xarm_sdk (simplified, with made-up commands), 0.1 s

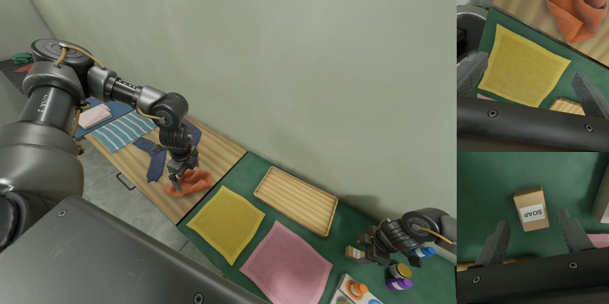R 479 -364 63, 0 0 -100, -100 6 0, 62. L 400 330 260, 0 0 -100, 100 0 0, 110. Base. Head 25 48. Camera 122 33 816, 61 28 -75, 42 -91 0
right.set_servo_cartesian([478.6, -363.6, 62.6, 179.8, 0.0, -93.3])
right.set_gripper_position(476)
left.set_servo_cartesian([400.1, 329.9, 259.7, 180.0, -0.1, 90.0])
left.set_gripper_position(850)
base.move(0.0, 0.0, 0.0)
head.move(24.6, 48.2)

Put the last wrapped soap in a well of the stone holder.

right.set_servo_cartesian([478.3, -364.6, 41.1, 179.8, 0.0, -93.2])
